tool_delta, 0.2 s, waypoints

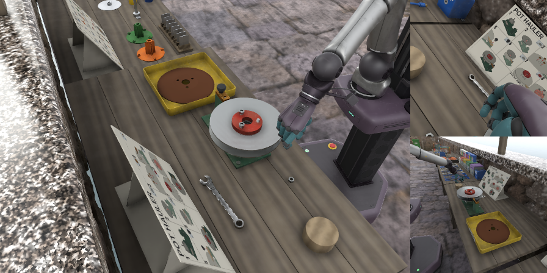R 266 733 658, -1 100 -1, -68 -2 -73, 17, tips 17 24 107, 17 69 108, 7 44 74, -10 40 66, -21 39 60. Base. Camera 1674, 1 73 68, 100 -1 0

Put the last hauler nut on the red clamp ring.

R526494562501500508499t500500500i500500500m500500500r500500500l500500500
